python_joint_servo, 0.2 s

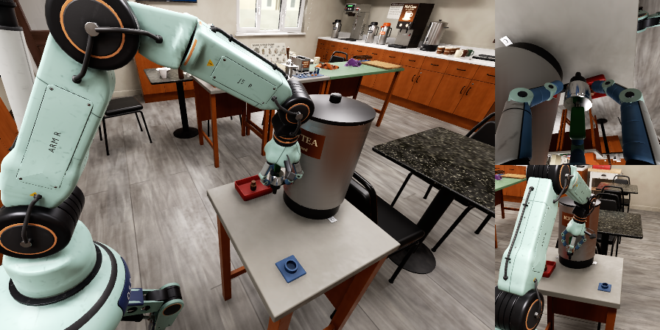R joints 4 15 93 18 58 -147, 501 22 959, 8 24 -97, -69 71 11, 51, tips 0 -34 147, 29 17 147, -29 17 147. Torso joints 174. Camera 211 -436 1365, 32 76 -57, 93 -37 3
arm.servo_j([0.078, 0.268, 1.626, 0.308, 1.012, -2.564])
arm.gripper.move(0.051)
arm.move_thumb(0.000, -0.034, 0.147)
arm.move_index(0.029, 0.017, 0.147)
arm.move_middle(-0.029, 0.017, 0.147)
torso.move(0.174)

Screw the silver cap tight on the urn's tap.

arm.servo_j([0.081, 0.271, 1.624, 0.314, 1.019, -2.607])
arm.move_thumb(0.000, -0.033, 0.147)
arm.move_index(0.028, 0.017, 0.147)
arm.move_middle(-0.029, 0.017, 0.146)
